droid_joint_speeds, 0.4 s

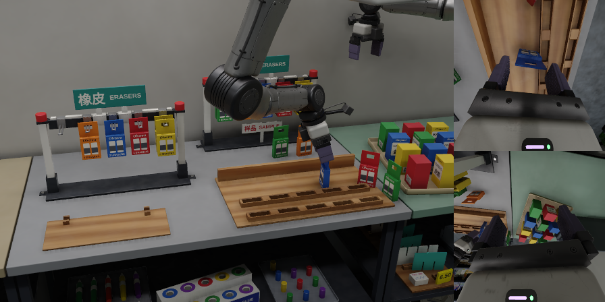R joints 20 49 -38 106 51 -91 32, 431 -329 1155, 0 1 -100, 7 -100 -1, 94. L joints 5 26 -71 101 29 -65 -51, 171 27 971, -15 -31 -94, -90 43 0, 66. Torso joints 720. Base. Camera -835 868 1583, 80 -42 -43, -46 -89 0

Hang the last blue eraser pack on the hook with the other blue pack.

[0.00, 0.00, 0.00, 0.00, 0.00, 0.00, 0.00, 0.00, -0.01, -0.03, 0.00, -0.13, 0.00, 0.09, -0.03, 0.48, 0.000, 0.000, 0.000, 0.000]
